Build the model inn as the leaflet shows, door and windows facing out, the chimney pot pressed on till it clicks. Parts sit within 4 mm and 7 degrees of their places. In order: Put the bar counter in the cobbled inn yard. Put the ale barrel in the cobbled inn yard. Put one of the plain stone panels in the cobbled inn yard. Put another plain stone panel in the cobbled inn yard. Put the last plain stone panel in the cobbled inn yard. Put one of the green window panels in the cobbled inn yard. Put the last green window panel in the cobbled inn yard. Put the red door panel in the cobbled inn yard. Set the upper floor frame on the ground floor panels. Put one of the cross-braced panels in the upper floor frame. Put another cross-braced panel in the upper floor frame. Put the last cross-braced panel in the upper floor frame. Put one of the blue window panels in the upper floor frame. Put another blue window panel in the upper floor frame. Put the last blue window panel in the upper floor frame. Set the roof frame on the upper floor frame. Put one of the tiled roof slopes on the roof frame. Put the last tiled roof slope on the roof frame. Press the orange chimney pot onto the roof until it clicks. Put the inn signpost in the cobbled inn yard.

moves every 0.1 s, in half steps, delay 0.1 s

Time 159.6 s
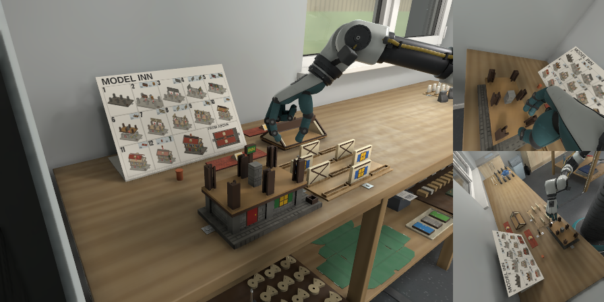C523 R537561408496599487402498518030t515524625i523569625m506569625r490540566l478539560e631523375

hold
hold
hold
hold
hold
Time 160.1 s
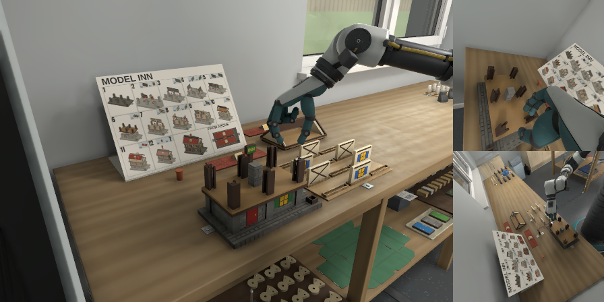C523 R536562410496599486402499518030t515524625i523569625m506569625r490540566l478539560e632523374

hold
hold
hold
hold
R508504507502510500500
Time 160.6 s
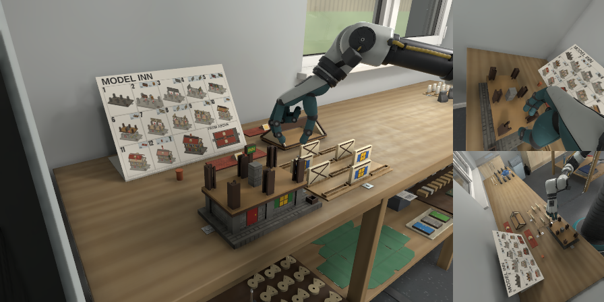C523 R537562409496599486402499518030t515524625i523569625m506569625r490540566l478539560e632523374

R521510514504522498500
R538518525506536496500
R548524533506544496500
R553532540508552495500
R555534544508554495500
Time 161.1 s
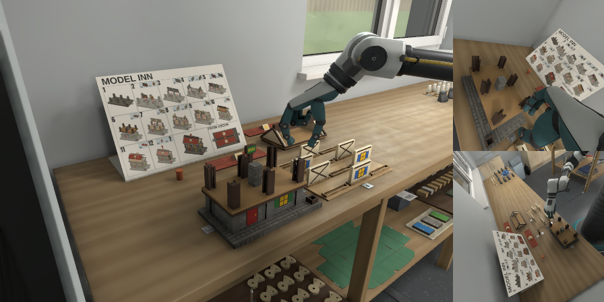C523 R547568417496600493414500551030t515524625i523569625m506569625r490540566l478539560e641522372

R555534544508554495500
R553534544509554493500
R547544537507550492500
R540556531504542494500
R527562520504528496500
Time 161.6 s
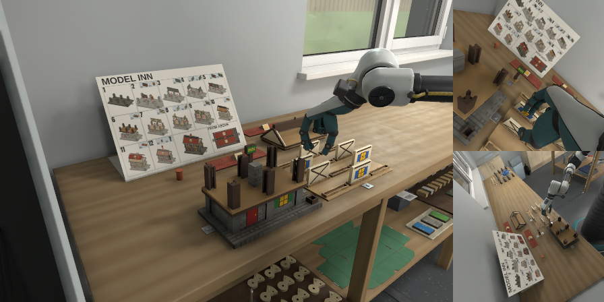C523 R559580428499600499441500581030t515524625i523569625m506569625r490540566l478539560e643526366

R513562511502514496500
R504556502
R498544500
R498526498
hold
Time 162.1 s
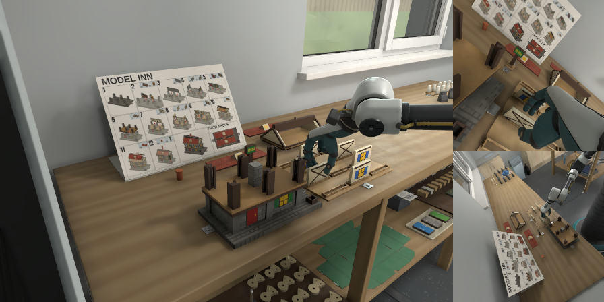C523 R560591429500600500444501583030t515524625i523569625m506569625r490540566l478539560e637532360

hold
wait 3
R498496500500502500500
hold
hold
hold
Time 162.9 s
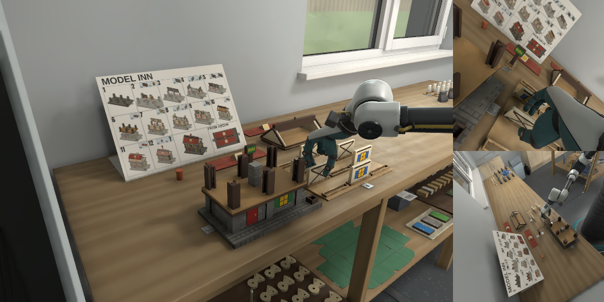C523 R560591429500600500444500583030t515524625i523569625m506569625r490540566l478539560e637533360

Rt500506500i500496500m500495500
hold
Rt500506500i500496500m500495500
Rt500505500i500496500m500495500
Rt500505500i500496500m500495500
Rt500505500i500496500m500495500
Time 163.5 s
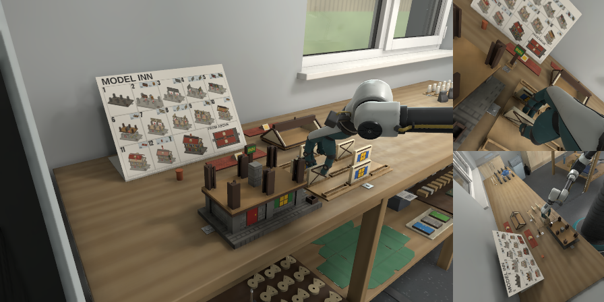C523 R560591429500600500444500583015t515533625i523563625m506561625r490540566l478539560e637533360

Rt500505500i500496500m500495500
Rt500505500i500496500m500495500
Rt500505500i500496500m500495500
Rt500500499i500495500m500499499
Rt500500499i500495500m500500499
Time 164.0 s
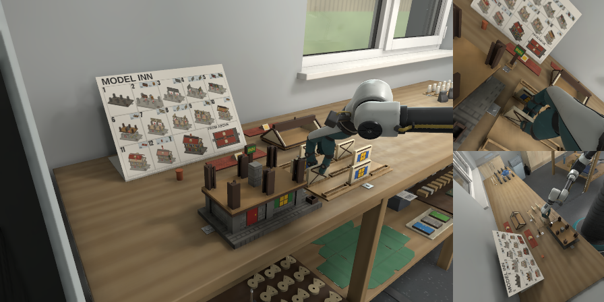C523 R560591429500600500444500583006t515536625i523557625m506557626r490540566l478539560e637533360

Rt500503499i500498500m500498499
Rt501510498i500500499m500496499r500500499l500500499
Rt501514497i499499499m500494498r500500497l501500497
R498494498t501512497i499497499
R498476498t501510497i499495498r500500497
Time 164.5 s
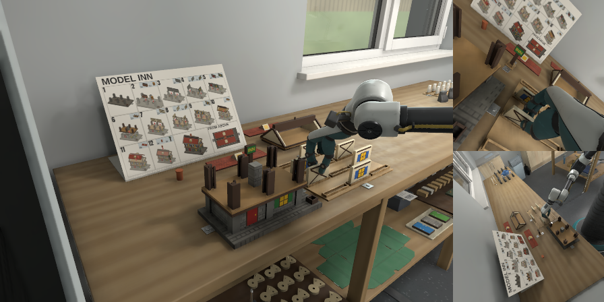C523 R560591429500600500444500583004t515538625i523558626m507557626r490540564l479539557e637533360

R498450498r500500497l501500498
R490418495r500500497l500500498
R477396488
R450400476502500498500i499496499r500500497l500500498
R424414465502500496500
